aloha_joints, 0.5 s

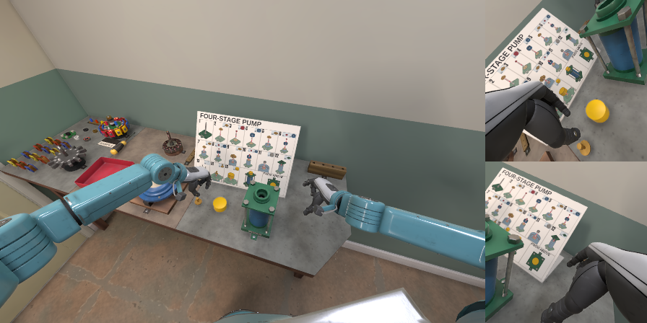R joints 3 65 -37 122 0 -48 95, 417 -300 142, 27 26 -93, 92 -34 17, 62, tips 15 -5 124, 15 99 125, 6 43 74. L joints 60 23 -77 73 64 -44 -4, 535 51 120, 0 0 -100, -62 79 0, 16, tips 15 -25 124, 15 -68 126, 7 -44 74. Torso joints 424. Base. Camera 113 -16 683, 68 -14 -72, -20 -98 0
[1.055, 0.397, -1.352, 1.269, 1.121, -0.763, -0.068, 0.16, 0.015, -0.025, 0.124, 0.015, -0.068, 0.126, 0.007, -0.044, 0.074, 0.056, 1.132, -0.640, 2.136, 0.006, -0.834, 1.662, 0.64, 0.015, -0.005, 0.124, 0.015, 0.099, 0.125, 0.006, 0.043, 0.074, 0.424, 0.000, 0.000, 0.000]

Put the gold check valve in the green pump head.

[1.032, 0.368, -1.357, 1.070, 1.141, -0.658, -0.091, 0.16, 0.014, -0.026, 0.124, 0.015, -0.068, 0.125, 0.006, -0.044, 0.074, 0.056, 1.133, -0.640, 2.136, 0.006, -0.834, 1.663, 0.65, 0.016, -0.005, 0.124, 0.015, 0.099, 0.125, 0.006, 0.043, 0.074, 0.424, 0.000, 0.000, 0.000]
